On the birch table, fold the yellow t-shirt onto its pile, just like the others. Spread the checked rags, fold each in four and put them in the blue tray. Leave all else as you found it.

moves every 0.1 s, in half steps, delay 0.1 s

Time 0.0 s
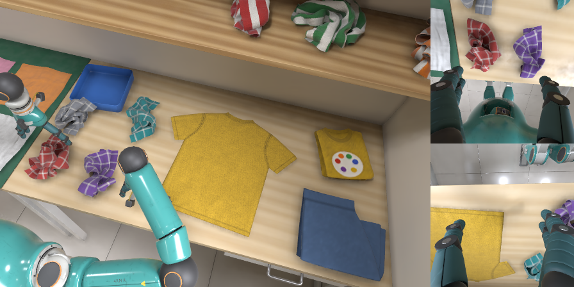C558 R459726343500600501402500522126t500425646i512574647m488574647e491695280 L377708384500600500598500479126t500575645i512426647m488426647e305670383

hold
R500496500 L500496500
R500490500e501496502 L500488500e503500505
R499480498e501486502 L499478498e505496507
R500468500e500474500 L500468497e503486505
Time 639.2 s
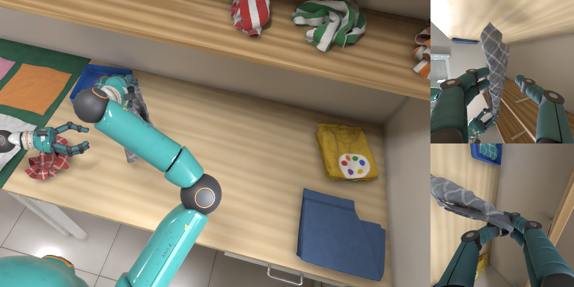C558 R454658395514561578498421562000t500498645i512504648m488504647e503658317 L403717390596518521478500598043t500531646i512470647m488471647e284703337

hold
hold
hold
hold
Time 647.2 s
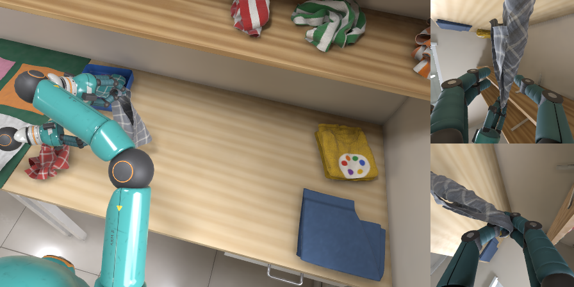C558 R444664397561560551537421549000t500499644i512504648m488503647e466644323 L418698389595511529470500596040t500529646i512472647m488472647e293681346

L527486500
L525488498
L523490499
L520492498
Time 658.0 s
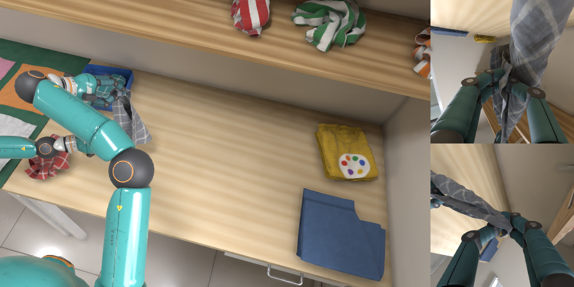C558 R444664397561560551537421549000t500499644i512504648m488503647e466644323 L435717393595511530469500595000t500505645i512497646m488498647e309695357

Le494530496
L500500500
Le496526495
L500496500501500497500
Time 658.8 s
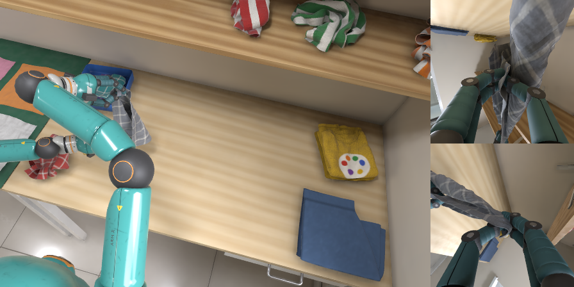C558 R444664397561560551537421549000t500499644i512504648m488503647e466644323 L435717393595510530469501595000t500505645i512497646m488498647e308704355

Le501520496
Le501520496
Le501520496
Le501522496
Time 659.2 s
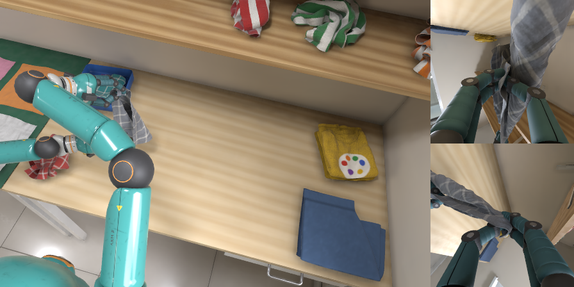C558 R444664397561560551537421549000t500499644i512504648m488503647e466644323 L435717393595510530470501595000t500505645i512497646m488498647e308707354

Le501522496
L501500502e502526493
Le504530492
Le503536491
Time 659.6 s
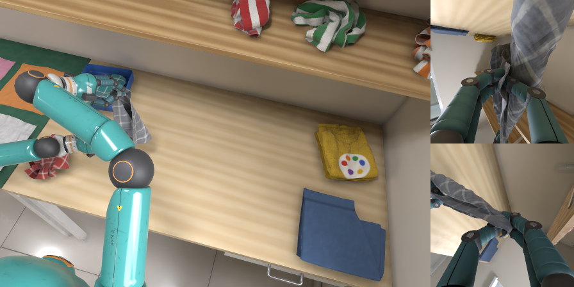C558 R444664397561560551537421548000t500499644i512504648m488503647e466644323 L435717394595510530470501595000t500505645i512497646m488498647e308714353

Le506544487
L498498501503498501500e506538487
R506498500500498500500 L492496502504498505500e501512496
R513498500501494502500 L489494506506500511500e492486502
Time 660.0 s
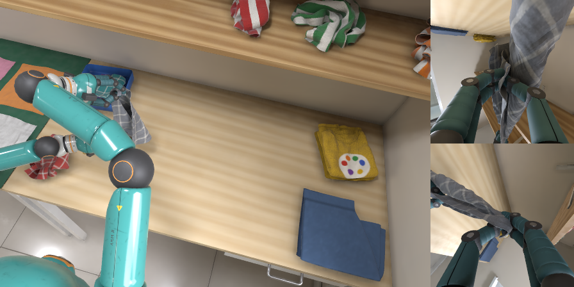C558 R444664397561560551537421549000t500499644i512504648m488503647e466644323 L435717394594512531469499595000t500505645i512497646m488498647e309720351

R515496501501492504500 L488488508507500515500e490468507
R517496501501492504500 L486488509507498517500e488460508
R519498500499490503500 L483486512510498518500
R521496501499490504500 L481482512511498520500
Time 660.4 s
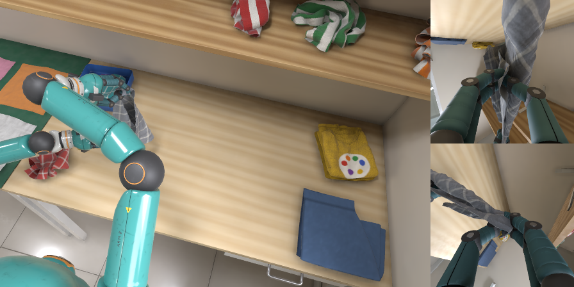C558 R448663398556561556535422551000t500499644i512504648m488503647e473643322 L431715396592521533469489594000t500505645i512497646m488498647e307712353

R524498503499490504500 L481482512511498522500
R524498503501488504500 L481480512512498524500
R523500501501486504500 L480478515512498524500
R523500501500486506500 L480476515512498525500
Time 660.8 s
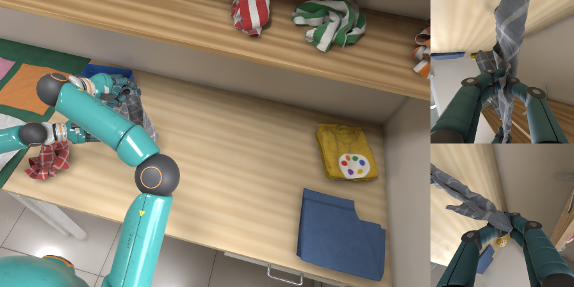C558 R453663398549563561533422554000t500499644i512504648m488503647e482644320 L427711399587533536470476592000t500505645i512497646m488498647e305701354

R526502502500486506500 L480472515513498527500
R526504502501486504500 L480468515513498527500
R526506502501484504500 L480468515513496527500
R526508502500484506500 L480466517516496529500
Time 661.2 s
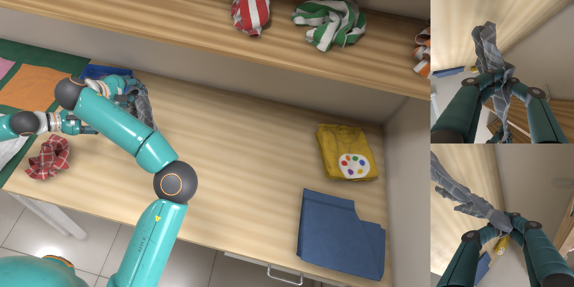C558 R457664399541564565530423557000t500499644i512504648m488503647e489645318 L423706402580544541474463589000t500505645i512497646m488498647e305693355

R524508503500484506500 L482466516516498529500
R522510503500484506500 L484464516514498529500
R520510502500484506500 L484462516514496529500
R520512502500486506500 L486462515514496529500
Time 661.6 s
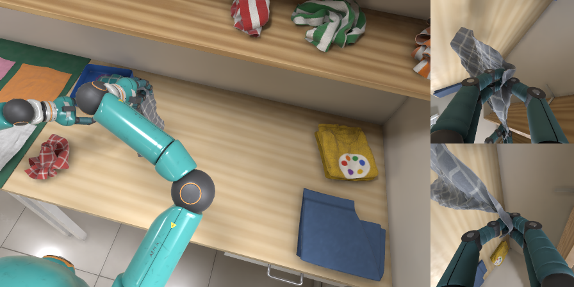C558 R462666400529566570526425561000t500499644i512503648m488504647e500649313 L418697406566556549483447583000t500505645i512498646m488498647e309682357

R518514503501486504500e534510481 L488462514514498529500
R516514503501484504500 L492462513515498527500
R514514504500484506500 L492464515515496527500i500522487
R512514505500486506500 L494466513512496525500
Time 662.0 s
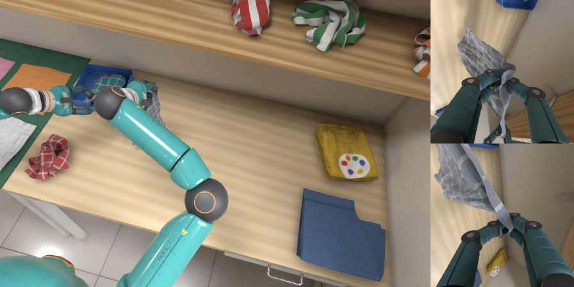C558 R466669400519566573521425563000t500499644i512503647m488504647e507652310 L415689409553563557494436577000t500504645i512498646m488498647e315675358

R509514503501486504500 L495464512512498524500
R507512502501488504500 L497466511512498524500
R508512504501488504500 L497468511511498522500
R508512504501488504500 L499470509511498520500
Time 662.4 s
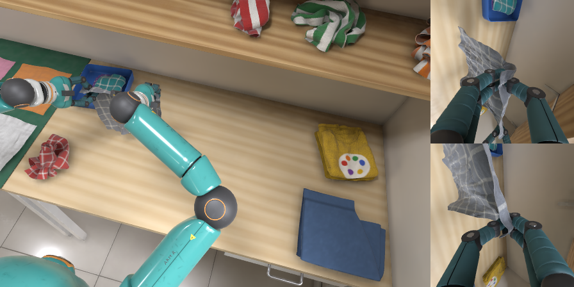C558 R467672401510566574517425564000t500499644i512503647m488504648e512655307 L414682412541566563504429571000t500504645i512498646m488498647e321668359

R505512503499490504500 L499474509510498518500
R503510503499492504500 L501476508507498517500
R503510503501492504500 L500480506507498515500
R503508501501494502500 L499482504506498511500
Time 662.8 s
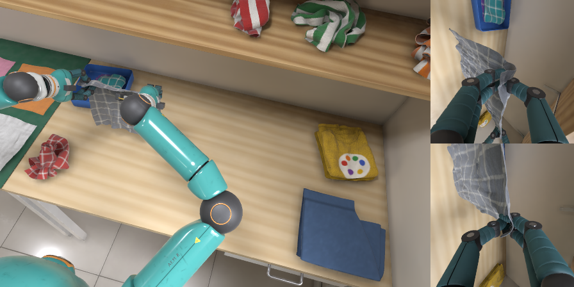C558 R468675402503566575515426565000t500499644i512503647m488504648e515658306 L414677414532566568512426566000t500504645i512498646m488498647e326664359

hold
L498498501501500502500
L498500501
hold
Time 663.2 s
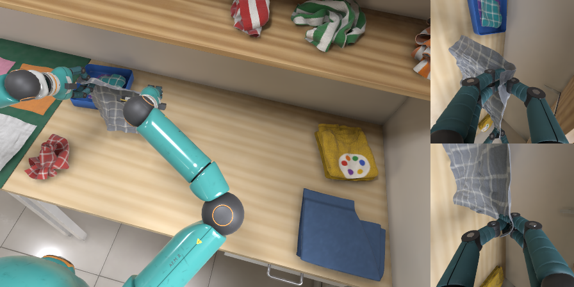C558 R468675402502566575514426565000t500499644i512503647m488504648e515658306 L414675414530566569514426566000t500504645i512498646m488497647e327663359

hold
hold
hold
hold
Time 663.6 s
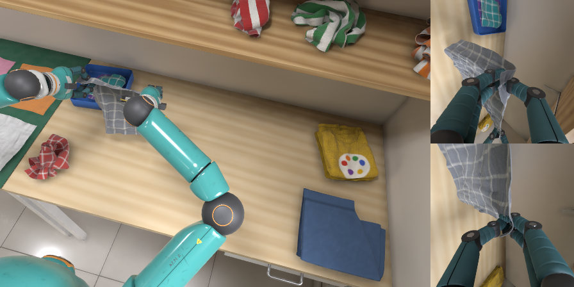C558 R468675402503566575514426565000t500499644i512503647m488504648e515658306 L414675414530566569514426566000t500504645i512498646m488497647e328663359

hold
hold
hold
hold
